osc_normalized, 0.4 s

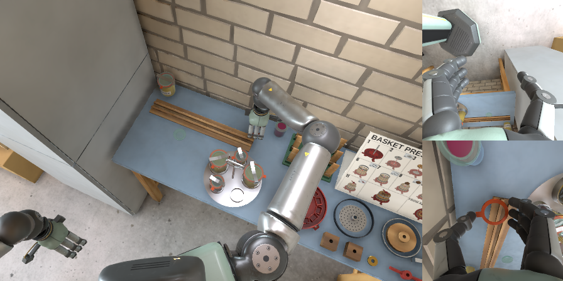R 553 -491 92, 0 0 -100, -86 51 0, 61, tips 0 -41 145, 23 37 147, 0 38 147, -23 37 147. L 352 289 244, -1 0 -100, 83 55 -1, 94, tips 0 57 145, 23 -54 147, 0 -55 147, -23 -54 147. Base. Camera 57 -110 1291, 39 -14 -91, -36 -93 -1

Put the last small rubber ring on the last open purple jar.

[-0.101, -0.479, 0.113, 0.008, -0.001, 0.400, 0.10, 0.000, 0.007, 0.000, 0.000, -0.007, 0.000, 0.000, -0.006, 0.001, 0.000, -0.007, 0.000, -0.002, -0.002, 0.001, 0.000, 0.000, 0.000, -0.49, 0.000, 0.000, 0.000, 0.000, 0.000, 0.000, 0.000, 0.000, 0.000, 0.000, 0.000, 0.000, 0.000, 0.000, 0.000]
